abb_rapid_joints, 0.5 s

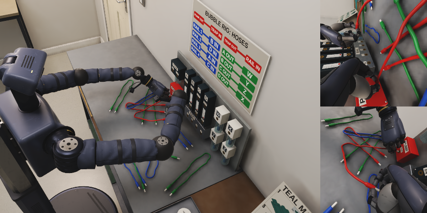R joints 81 35 -86 72 98 -69 -16, 604 -162 66, -28 -12 -95, 57 78 -26, 0, tips 18 36 106, 19 56 107, 7 45 63, -10 43 56, -22 42 51. L joints 67 13 -68 51 99 -41 -106, 737 -17 51, 70 -20 -68, 28 96 0, 0, tips 16 -36 124, 17 -57 125, 7 -45 62, -10 -43 55, -22 -42 50. Torso joints 674. Base. Camera -78 -871 1157, 47 53 -71, 75 -66 0
T_ROB_R: MoveAbsJ [81.4,34.9,-85.5,71.5,97.7,-68.8,-16.1], vmax, fine, tool0;
T_ROB_R: g_MoveTo 0.0;
T_ROB_R: Set_thumb [17.9,35.8,105.6];
T_ROB_R: Set_index [18.7,55.7,107.5];
T_ROB_R: Set_middle [6.5,45.0,62.7];
T_ROB_R: Set_ring [-10.1,43.0,56.2];
T_ROB_R: Set_little [-21.8,41.9,50.6];
T_ROB_L: MoveAbsJ [66.9,12.7,-67.5,51.0,98.7,-40.6,-106.3], vmax, fine, tool0;
T_ROB_L: g_MoveTo 0.2;
T_ROB_L: Set_thumb [15.8,-36.0,124.0];
T_ROB_L: Set_index [16.7,-57.3,124.9];
T_ROB_L: Set_middle [6.6,-45.1,62.0];
T_ROB_L: Set_ring [-10.2,-43.4,55.4];
T_ROB_L: Set_little [-22.1,-42.4,50.5];
Set_torso [673.7];
Set_base [0.0,0.0,0.0];

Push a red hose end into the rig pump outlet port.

T_ROB_R: Set_thumb [19.8,50.4,97.5];
T_ROB_R: Set_index [21.8,42.1,98.7];
T_ROB_R: Set_middle [6.5,45.0,62.6];
T_ROB_R: Set_ring [-10.6,42.5,55.9];
T_ROB_R: Set_little [-21.5,41.5,50.8];
T_ROB_L: MoveAbsJ [67.3,11.1,-66.7,48.0,99.5,-41.4,-108.4], vmax, fine, tool0;
T_ROB_L: g_MoveTo 0.0;
T_ROB_L: Set_thumb [16.5,-47.9,120.1];
T_ROB_L: Set_index [18.2,-46.0,120.8];
T_ROB_L: Set_middle [6.5,-45.1,61.9];
T_ROB_L: Set_ring [-10.6,-43.0,56.0];
T_ROB_L: Set_little [-21.7,-42.4,50.4];
